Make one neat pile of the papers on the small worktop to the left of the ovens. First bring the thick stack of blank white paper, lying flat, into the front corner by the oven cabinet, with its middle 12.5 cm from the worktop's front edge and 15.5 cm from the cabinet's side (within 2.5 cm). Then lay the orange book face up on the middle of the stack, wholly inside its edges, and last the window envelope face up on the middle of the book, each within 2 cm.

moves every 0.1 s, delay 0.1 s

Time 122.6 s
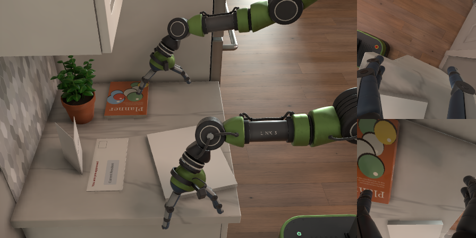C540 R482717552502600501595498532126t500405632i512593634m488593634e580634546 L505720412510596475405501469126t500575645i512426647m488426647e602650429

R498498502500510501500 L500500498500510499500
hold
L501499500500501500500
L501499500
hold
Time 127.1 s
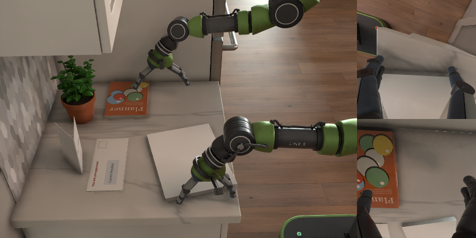C540 R481716553501600500599499516126t500405632i512593634m488593634e581639546 L515724432499600507402500478126t500575645i512426647m488426647e620661428

Re501514500 Le499512500
Re501514500 Le498513500
Re501516500 Le498514500
R501498500e501517500 Le498515500
Re501518500 Le498517500
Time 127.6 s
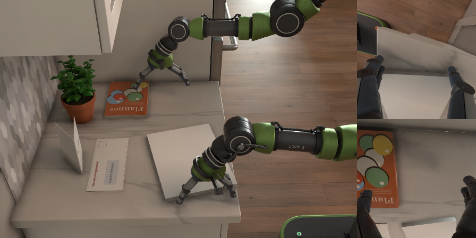C540 R481716553501600500599499516126t500405632i512593634m488593634e583646545 L515723432499600507402500478126t500575645i512426647m488426647e620668428

Re500519500 Le497518500
Re500520500 Le497519500
Re500521500 Le496520500
Re499521500 Le496521500
Re498522500 Le495521500
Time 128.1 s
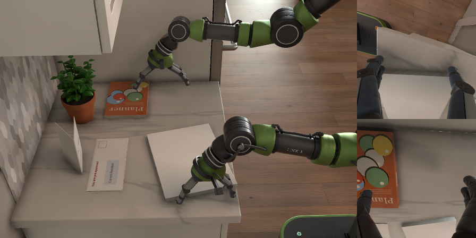C540 R481716553501600500599499516126t500405632i512593634m488593634e584654545 L515724432499600507402500478126t500575645i512426647m488426647e620674428

Re498522500 Le495522500
Re497523500 Le494523500
Re497523500 Le493524500
Re496523500 Le492524500
Re496523500 Le492524500
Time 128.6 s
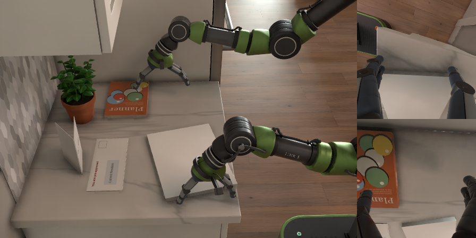C540 R481716553501600500599499516126t500405632i512593634m488593634e584665545 L516724432499600507402500478126t500575645i512426647m488426647e619684428

Re495522500 Le491524500
Re495522500 Le491523500
Re494521500 Le490523500
Re494521500 Le490523500
Re493521501 Le489523500
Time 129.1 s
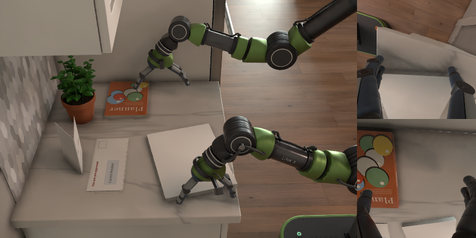C540 R481716553501600500599499516126t500405632i512593634m488593634e583675546 L515723432499600507402500478126t500575645i512426647m488426647e616695429

Re493520501 Le488522500
Re493519501 Le488522500
Re493519501 Le488521500
Re492518501 Le487521501
Re492518501 Le487520501
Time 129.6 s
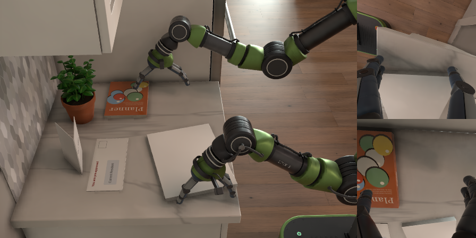C540 R481716553501600500599499516126t500405632i512593634m488593634e580686546 L515723432498600507402500478126t500575645i512426647m488426647e611707429

Re492517501 Le487520501
Re492517501 Le486519501
Re492517501 Le486519501
Re491516501 Le486519501
Re491516501 Le485518501
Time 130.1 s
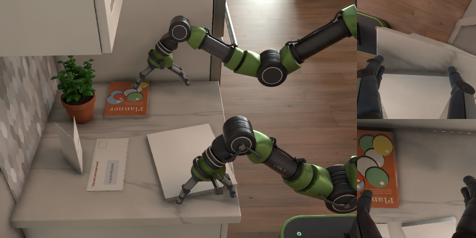C540 R481716553501600500599499516126t500405632i512593634m488593634e577693546 L515723432498600507402500478126t500575645i512426647m488426647e607714429

Re491516501 Le485518501
Re491515501 Le485518501
Re491515501 Le485517501
Re491514501 Le484516501
Re491514501 Le484516501
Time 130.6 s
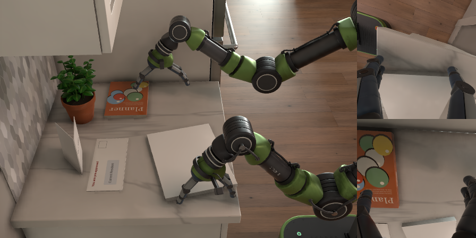C540 R481716553501600500599499516126t500405632i512593634m488593634e573701547 L515723432499600507402500478126t500575645i512426647m488426647e599724429

Re491514501 Le484516501
Re491513501 Le484516501
Re490513501 Le484515501
Re491512501 Le485514501
Re492510501 Le486512500
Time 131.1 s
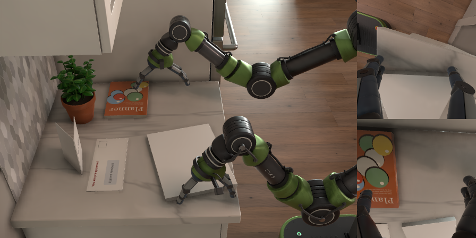C540 R481716553501600500599499516126t500405632i512593634m488593634e570706547 L515723432499600507402500478126t500575645i512426647m488426647e594729429

Re493509500 Le488510500
Re494507500 Le489509500
Re494507500 Le490508500
Re495506500 Le491507500
R501500499e495505500 Le492507500
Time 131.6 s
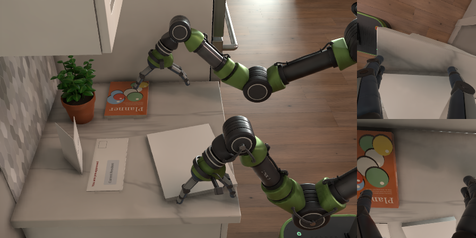C540 R481716553501600500599499516126t500405632i512593634m488593634e567711547 L515723432499600507402500478126t500575645i512426647m488426647e588734430

Re496505500 L501500500e493506500
Re496504500 Le494505500
hold
Re497503500 Le496504500
hold
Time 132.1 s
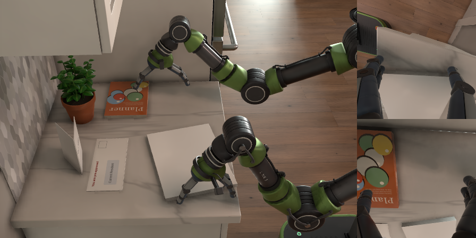C540 R481716553501600500599499516126t500405632i512593634m488593634e566713548 L515723432499600507402500478126t500575645i512426647m488426647e586736430

hold
hold
Re499501500 Le499501500
hold
hold
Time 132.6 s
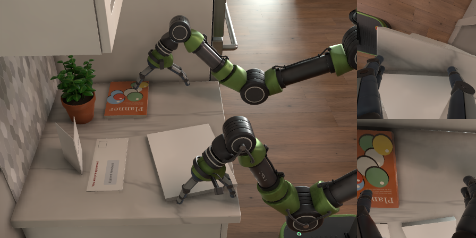C540 R481716553501600500599499516126t500405632i512593634m488593634e565714548 L515724432499600507402500478126t500575645i512426647m488426647e585737430

hold
hold
R488503499500502501500t500492495i500509495m500509495
R474507499500503501500
R462510498500504501500
R459510498500504501500i500502498m500502498
